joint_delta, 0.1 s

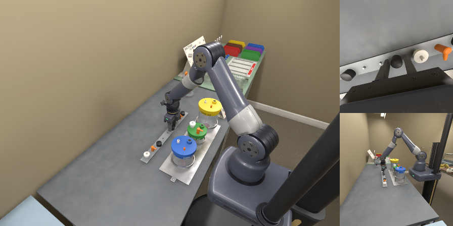R joints 17 54 87 0 39 -18, 506 -141 873, 0 0 -100, 0 -100 0, 39. Torso joints 582. Base. Camera 114 561 1636, 39 -67 -63, -86 -52 2

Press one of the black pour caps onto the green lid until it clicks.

R500500500500501500500 B500500500
